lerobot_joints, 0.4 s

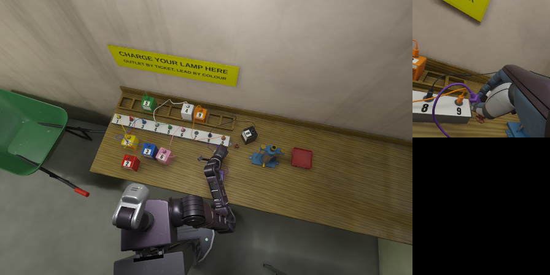R joints -18 25 9 130 -11 -63 63, 412 -331 158, 48 -4 -88, 63 -68 37, 2, tips 13 29 105, 13 50 106, 6 38 53, -9 35 47, -18 35 43. Torso joints 814. Base. Camera -6 -221 1387, 37 -4 -93, -13 -99 -1
{"j1.pos": -18.3, "j2.pos": 25.2, "j3.pos": 9.1, "j4.pos": 130.3, "j5.pos": -10.9, "j6.pos": -63.4, "j7.pos": 62.7, "grip.pos": 2, "thumb_x.pos": 12.6, "thumb_y.pos": 29.3, "thumb_z.pos": 104.6, "index_x.pos": 13.0, "index_y.pos": 50.0, "index_z.pos": 105.6, "middle_x.pos": 5.5, "middle_y.pos": 37.7, "middle_z.pos": 52.7, "ring_x.pos": -8.5, "ring_y.pos": 35.2, "ring_z.pos": 47.5, "little_x.pos": -18.2, "little_y.pos": 35.1, "little_z.pos": 42.6, "t1.pos": 813.5, "forward.pos": 0.0, "left.pos": 0.0, "turn_left.pos": 0.0}

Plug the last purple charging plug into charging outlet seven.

{"j1.pos": 1.4, "j2.pos": 21.5, "j3.pos": 2.4, "j4.pos": 117.8, "j5.pos": 1.6, "j6.pos": -72.4, "j7.pos": 63.5, "grip.pos": 0, "thumb_x.pos": 15.7, "thumb_y.pos": 51.0, "thumb_z.pos": 95.9, "index_x.pos": 17.1, "index_y.pos": 29.9, "index_z.pos": 96.8, "middle_x.pos": 5.5, "middle_y.pos": 37.2, "middle_z.pos": 53.2, "ring_x.pos": -8.9, "ring_y.pos": 34.6, "ring_z.pos": 47.4, "little_x.pos": -17.8, "little_y.pos": 34.7, "little_z.pos": 43.3, "t1.pos": 813.8, "forward.pos": -0.1, "left.pos": -0.1, "turn_left.pos": 0.0}
